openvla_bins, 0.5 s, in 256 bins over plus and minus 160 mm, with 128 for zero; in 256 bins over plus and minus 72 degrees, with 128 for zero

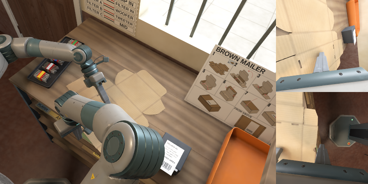R -245 182 896, -11 55 83, -76 49 -43, 0. L -132 64 991, 40 86 31, 50 8 -86, 0. Base. Camera 888, 10 -55 -83

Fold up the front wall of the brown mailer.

111 111 138 129 123 120 0 101 104 141 129 123 121 1 121 130 120
